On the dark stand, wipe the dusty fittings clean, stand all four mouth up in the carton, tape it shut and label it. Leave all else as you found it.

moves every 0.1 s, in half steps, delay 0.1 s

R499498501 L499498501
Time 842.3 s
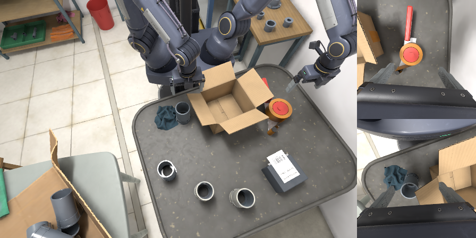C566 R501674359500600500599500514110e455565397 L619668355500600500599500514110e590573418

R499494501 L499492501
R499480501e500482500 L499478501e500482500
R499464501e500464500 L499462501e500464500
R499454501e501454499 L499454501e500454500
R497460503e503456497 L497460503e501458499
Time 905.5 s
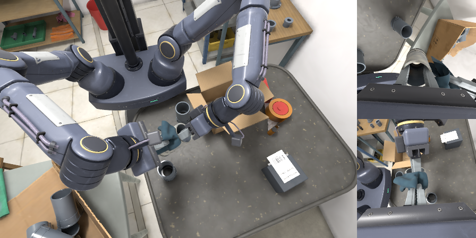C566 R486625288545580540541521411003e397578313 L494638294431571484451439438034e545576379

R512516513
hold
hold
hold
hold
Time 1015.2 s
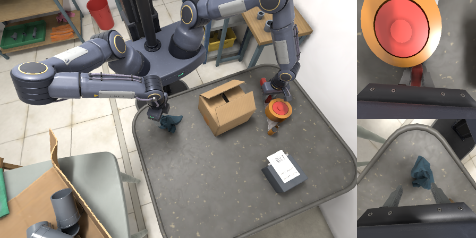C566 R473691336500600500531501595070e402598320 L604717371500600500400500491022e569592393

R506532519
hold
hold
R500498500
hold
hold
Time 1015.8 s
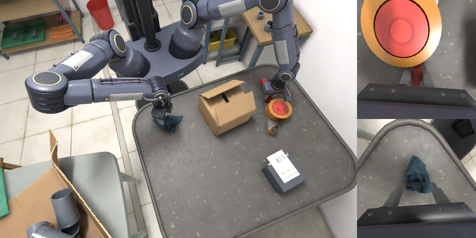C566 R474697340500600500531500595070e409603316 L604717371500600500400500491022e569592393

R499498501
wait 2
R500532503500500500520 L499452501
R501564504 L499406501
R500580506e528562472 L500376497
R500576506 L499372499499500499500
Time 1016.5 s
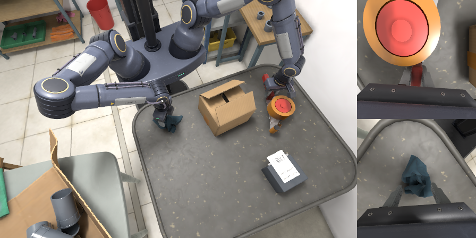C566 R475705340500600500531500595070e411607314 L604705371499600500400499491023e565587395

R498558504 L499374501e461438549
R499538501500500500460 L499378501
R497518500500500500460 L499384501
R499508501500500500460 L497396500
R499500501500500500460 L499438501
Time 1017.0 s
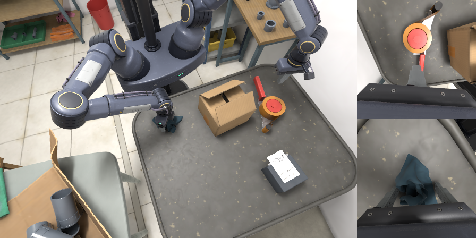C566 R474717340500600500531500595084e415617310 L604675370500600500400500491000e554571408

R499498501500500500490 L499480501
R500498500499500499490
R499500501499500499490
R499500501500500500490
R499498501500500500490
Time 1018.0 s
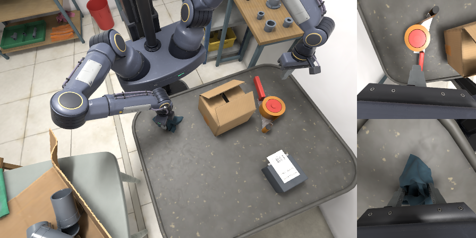C566 R474717340500600500531500595050e415617310 L604670370500600500400500491000e552568411

R500498500500500500490 L485552508500498500540
R499500501500500500490 L483566508500498500540
R498500504500500500490 L481568509499498499530
R498498515 L481568509499496499500
R497498527500500500490 L481566509
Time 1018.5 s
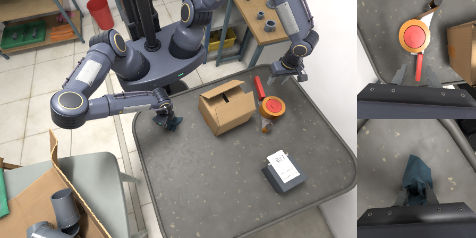C566 R474717341500600500531500595037e415617310 L601684372500600500401500489048e554571407

R497498532500500500490 L482566510500498500500
R497498532499500499490 L484566509500498500500
R497496532499500499490 L487570506
R498496531500500500540 L491572505499498499500
R499498520500500500540 L494572503
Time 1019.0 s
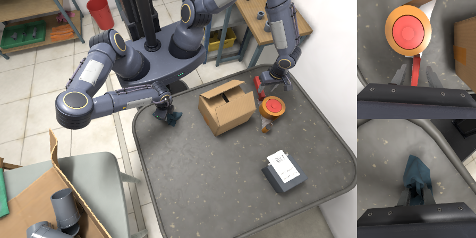C566 R474716348500600500531500595025e419617310 L597702374500600500401500488048e559578400

R498498510500500500540 L499568501
R497498503500500500540 L500556500
R500494500500500500529 L499538501500500500460
R500466500e487478506 L499518501500500500460
R499434501e476452516 L500506500500500500460
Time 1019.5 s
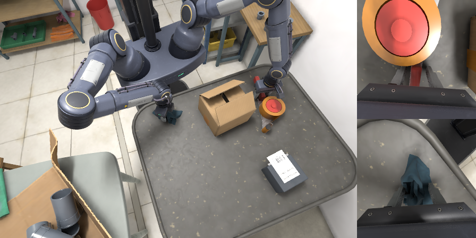C566 R474715350500600500531500595058e421617310 L597717374500600500401500487048e565588393

R499416501e469436522
R499420501e472440525 L499498501500500500460
R499448501 L497498500500500500471
R499480501
L499498501
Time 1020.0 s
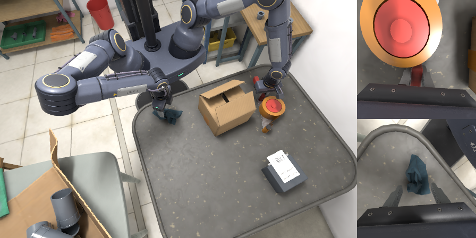C566 R474699350500600499531500595070e414604315 L597717374500600500401500487022e566589393

hold
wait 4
R497500500
hold
hold
hold
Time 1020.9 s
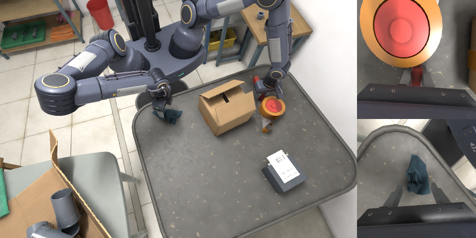C566 R474699350500600500531500595070e414604315 L597717374500600500401500487022e566589393

R495454491500500500530 L499454501
R488414478e444444537 L500408500e468440537
R474408450500498500500e418448544 L499380499
R466428426500496500500e411470542 L499380501
R460436407500496500500e413478543 L499382499
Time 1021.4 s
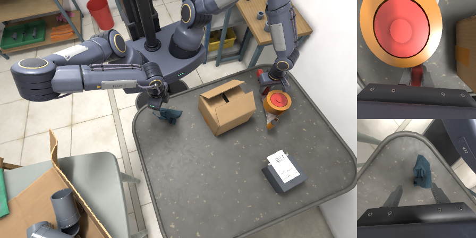C566 R471684343500600500531500595077e404595321 L597700374500600501401500487022e560580399

R460440407500496500500e428484540 L500386500
R460440407500496500500e441488536 L500386500
R457442407500496500500e453492531 L497384500497502500500
R457442407e465496524 L488392495497506500500
R458440406500496500500e475500517 L477402489499516499500
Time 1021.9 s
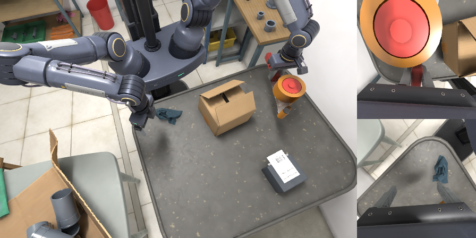C566 R460669319500600500527500596100e386591331 L596671374500600501401500488022e549566413

R461442409e484502509 L470430484499538499500
R460442410499496501500e491502502 L468450483497560500500
R458440408e497504497 L463464480499570501500
R462444413499496501500 L456470478499574499500
R476464446 L452474476499574499500
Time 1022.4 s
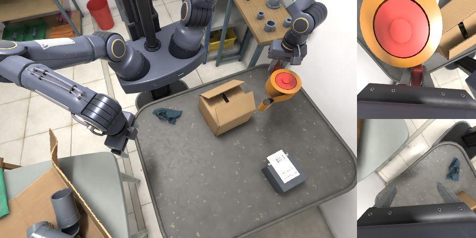C566 R450654295500600501524499597100e382591334 L588656369500600501405500531022e544561422

R490486480 L452472476497574500500
L453472478499570501500
L453472478499570501500
L452474476499572501500
L450474475499572501500
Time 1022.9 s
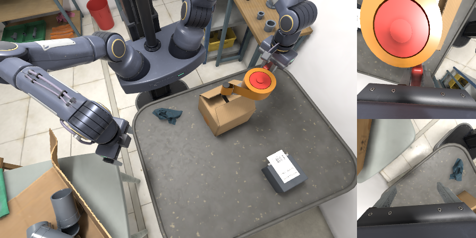C566 R448651290500600500523500597100e383592333 L576650363501600501445500583022e542560426

L449474476499572501500
L452472476499572501500
L452472476500572503500
L452472476500572503500
L452474476500572503500
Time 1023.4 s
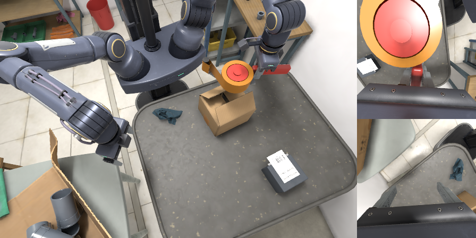C566 R448651290500600500523500597100e383592333 L563644356501600501507499600022e541559427

L452474476499574501500
L450474477500572503500
L450472477500572503500
L452472476500572503500
L452472476500572503500
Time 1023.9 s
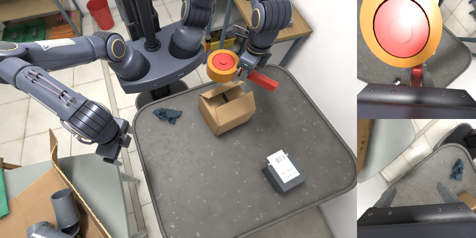C566 R448651290500600500523500597100e383592333 L551638350501600500566499575022e540559425

L450472477501574501500
L454476479501568501500
L471484488501542501500
hold
hold
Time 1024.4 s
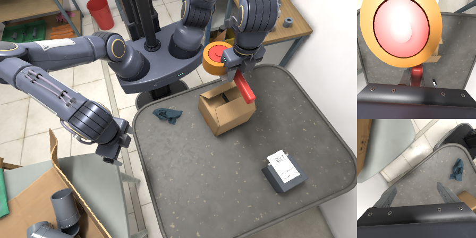C566 R448651290500600500523500597100e383592333 L541633344501600500595499531022e540560422

L501498504501500501500
hold
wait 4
R501496504 L501498504
hold
hold
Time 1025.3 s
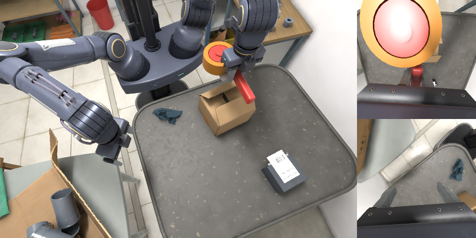C566 R448651290500600500523500597100e383592333 L541633345501600500595500531022e540560422

hold
B500500501
B499500508
B498499522
B498499539
B497499553
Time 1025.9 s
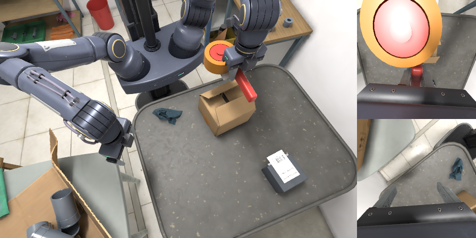C566 R452651290500600500521500598100e385592331 L543633347501600500594499534022e540560425

B496499563
B495498571
R500498503 B495498574
B495498571
B495498565
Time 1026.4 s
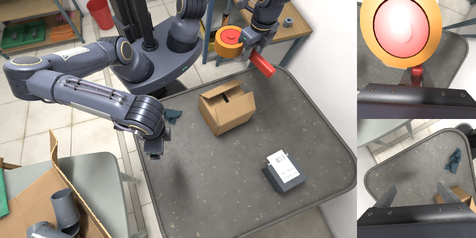C566 R481650293500600500498500600100e407592318 L558633369501600500584500554022e537560444

B496498554
B498499540
B499500525
hold
hold
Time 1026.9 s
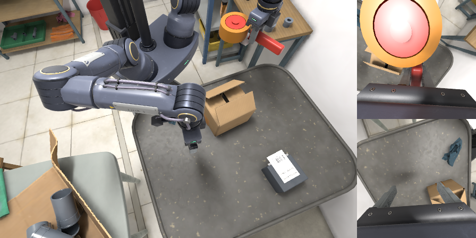C566 R503651300500600500481500598100e425592312 L565633388501600500573500568022e531560458

hold
hold
hold
L516506488485500495500
L530512473468500488500
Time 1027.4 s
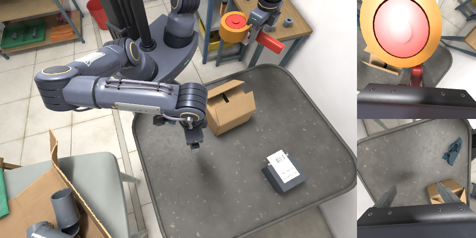C566 R503651300500600500481500598100e426592312 L565633388501600499573500568022e531560458

L537512469460500485500
L537504469458502484500
L537496472459500481500
L534490475461500481500
L532484479463500480500
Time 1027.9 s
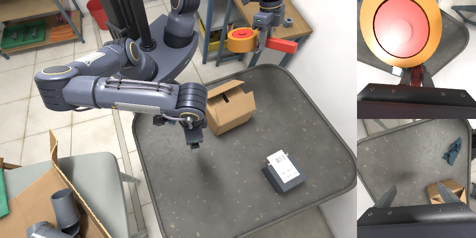C566 R503651300500600500481500598100e426592312 L575636380517592465574512566022e529559466

R504500507 L532476482462500478500
R525506534500496500500 L531468486462498475500
R550514565500490500500 L526464490462498475500
R566518583500488500500e564512488 L523460496465498475500
R565518581500488500500e567514488 L520456498466498477500
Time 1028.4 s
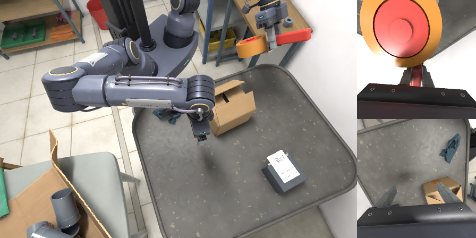C566 R510653308500600500476500597100e430592311 L583630375535570437577517562022e525559473

R554514570500490500500e560512492 L513458502472498477500
R541510555499492499500e548508497 L505464503478498482500
R536510549499492499500e544510498 L503470506481498485500
R538510552501492499500 L504466507480498483500
R549512564501490499500 L502458511476498479500
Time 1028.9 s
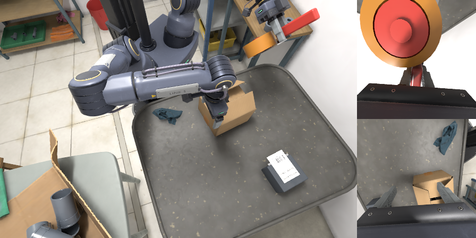C566 R522656324500600499469500595100e445594309 L586621376547547425579517559022e521559479

R557514573500490500500 L499448517472498474500
R559516578500490500500e583518512 L492444521470498473500
R565518581500488500500e590524516 L489442526470496470500e474498513
R565518581499488499500e588524523 L484442530470496470500e471498507
R557516573499488499500 L484444533472496472500
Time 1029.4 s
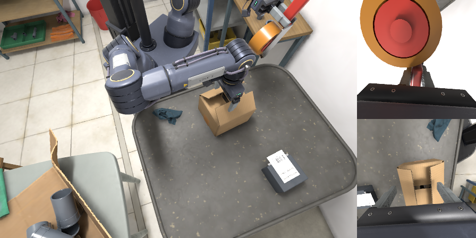C566 R538661343499600500459500591100e464598312 L585609380556516419581512558022e516559484

R530508543 L485464519484498482500
R509502513501498499500
hold
L497498500497500500500
hold
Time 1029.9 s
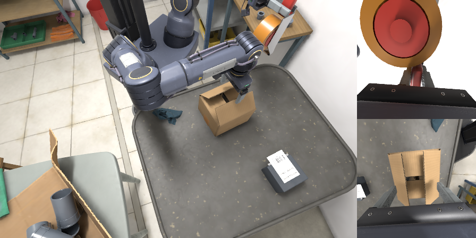C566 R544663350500600500456500590100e474600316 L583603384558501419581509558022e512558485

hold
R503528503 L499496501
R505554503500500500490
R505562503
R501550501500502500470e512530492
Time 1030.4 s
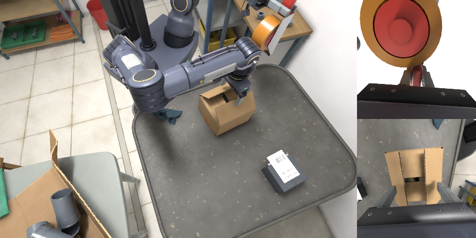C566 R545670350500600500456500590100e476603315 L584603384558500419581509558022e512558485

R499544501
R497540500500500500466
R497534500
R497528500500500500463
R499522501
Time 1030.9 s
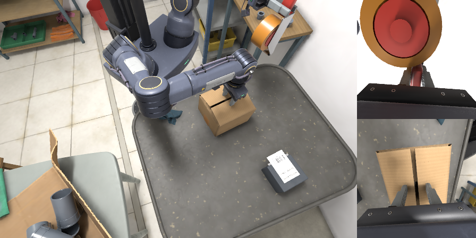C566 R546680350500600500456500590039e478608314 L584603384558500419581509558022e512558485

R499516501500500500468
R499510501
R497506500
hold
hold
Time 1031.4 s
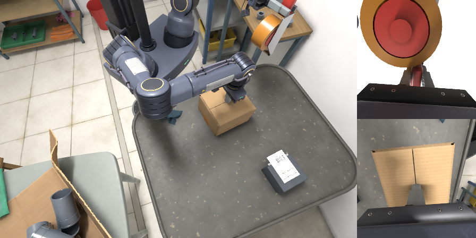C566 R546683351500600500456500590000e478610313 L583603384558500419581509558022e512558485

hold
R497500500501500501500
R497500503514500506500
R496498504528500513500 L490498498
R496498504536500516500e502546485 L455506489500504500500
R495498507539500519500 L416512478499508501500
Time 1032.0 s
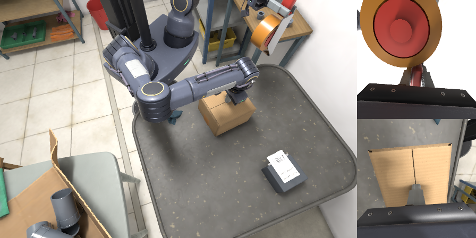C566 R545683351494599513457486589000e478612312 L582603383558500419581509558022e512559485

R495496507539500519500 L394516472499510501500
R494496508541500519500 L388518468499510501500
R495498507541500519500 L390518470499510501500
R495498507541500519500e520558501 L391516471497510503500
R495498507539500519500e520560504 L390518470497510503500
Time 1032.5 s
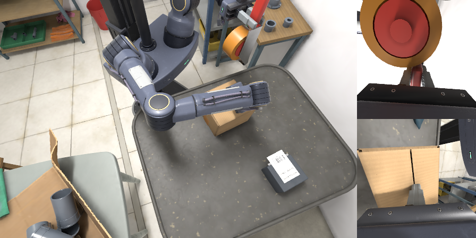C566 R545682351478587545462450578000e480624310 L556608376551500414585510551022e512559486

R495498507536500516500e522552507 L394518469499510501500
R497502505532500514500 L394524466499510501500
R497502505525498513500 L400528463499510501500
R498504504515498508500 L402538456498506504500
R498506504 L411544451
